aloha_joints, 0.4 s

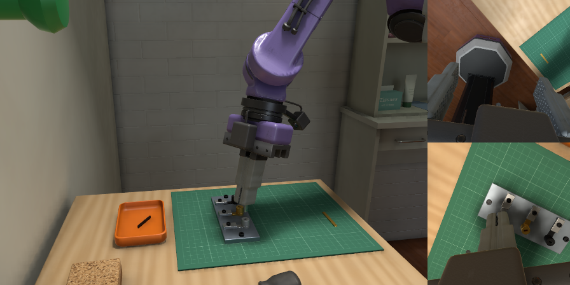R joints 134 -5 -15 105 52 -25 -38, 541 -322 64, 26 -1 -96, -3 -100 0, 1. L joints 126 2 72 70 94 109 -152, 486 -59 315, 0 0 -100, 0 -100 0, 94. Torso joints 732. Camera 955 4 323, -69 -66 -31, -69 72 -1
[2.201, 0.029, 1.265, 1.221, 1.646, 1.895, -2.661, 1.00, 2.346, -0.086, -0.266, 1.824, 0.900, -0.438, -0.671, 0.01, 0.732]

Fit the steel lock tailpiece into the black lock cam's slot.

[2.201, 0.030, 1.265, 1.223, 1.646, 1.895, -2.660, 1.00, 2.429, 0.096, -0.269, 1.871, 0.760, -0.460, -0.980, 0.00, 0.732]
